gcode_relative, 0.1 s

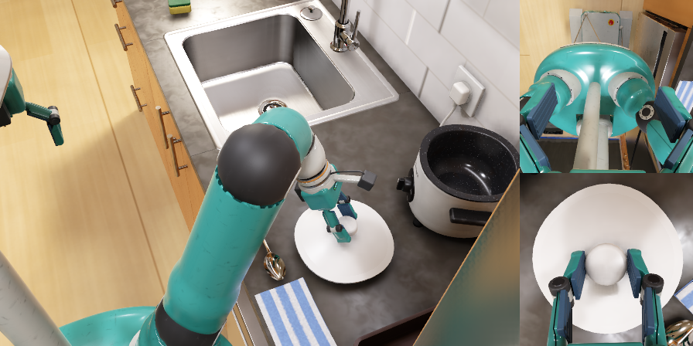R 159 -530 70, -33 -38 -87, -76 66 0, 42. L 302 -39 344, 0 0 -100, 0 -100 0, 96. Camera -293 -171 906, 59 -24 -77, -38 -93 0

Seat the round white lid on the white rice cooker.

T1 G91 G1 X-0.1 Y0.2 Z20.5 A0.0 B0.0 C0.0 S29.0
